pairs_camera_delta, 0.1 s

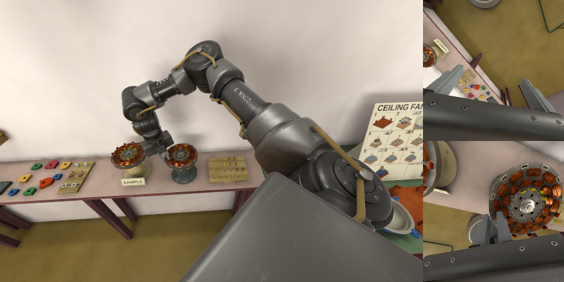R -199 74 697, 10 68 73, 82 -47 32, 14. L -554 68 214, 0 73 68, -69 49 -53, 110. Base. Head -46 43. Camera 694, 0 -73 -68

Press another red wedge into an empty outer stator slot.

R: position x=+11 y=-12 z=-9 rotation rx=+0.0 ry=+0.0 rz=+0.3 | L: position x=+0 y=+0 z=+0 | base forward=+0 left=+0 turn_left=+0.0
